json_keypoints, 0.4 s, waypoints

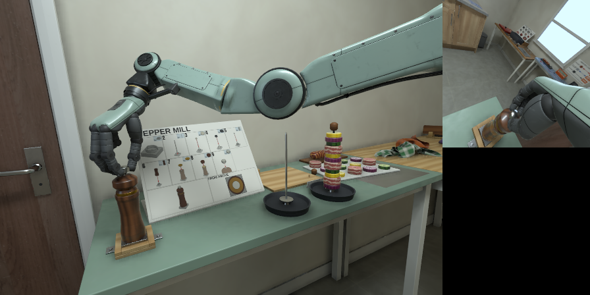R 811 135 201, 0 1 -100, 23 97 1, 16, tips 20 39 148, 31 74 150, 8 74 150, -14 52 68. Base. Camera 404 488 325, 40 -90 -19, -92 -39 -6
{"arm": {"points": [810.9, 134.5, 321.3, 806.8, 118.0, 201.2, 814.9, 152.6, 201.5], "thumb": [19.7, 39.0, 148.3], "index": [31.0, 73.7, 149.7], "middle": [8.3, 73.7, 149.7], "ring": [-13.6, 51.7, 67.6]}, "base": [0.0, 0.0, 0.000]}

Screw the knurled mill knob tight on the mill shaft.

{"arm": {"points": [810.2, 135.0, 327.0, 807.0, 125.9, 206.9, 813.1, 145.7, 207.1], "thumb": [20.7, 53.5, 143.7], "index": [29.8, 66.7, 147.6], "middle": [8.0, 66.7, 146.7], "ring": [-13.6, 51.8, 67.5]}}
